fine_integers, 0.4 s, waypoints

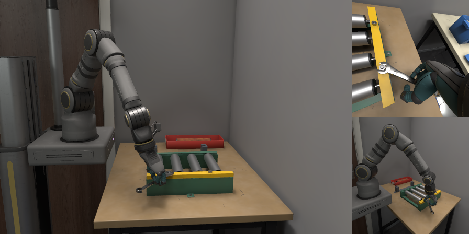R 355 -276 76, -9 48 -87, 54 -71 -45, 11, tips 15 24 90, 14 59 92, 5 36 62. Base. Camera 341 -1132 465, 9 97 -21, 100 -9 1
35488,-27573,7636,-25153,-7749,-725,1106,1480,2399,9022,1390,5913,9192,510,3618,6232,0,0,0

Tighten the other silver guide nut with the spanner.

33896,-25193,7501,-26162,-3286,-1895,0,1477,2322,9039,1490,4801,8961,511,3649,6195,-5,4,0
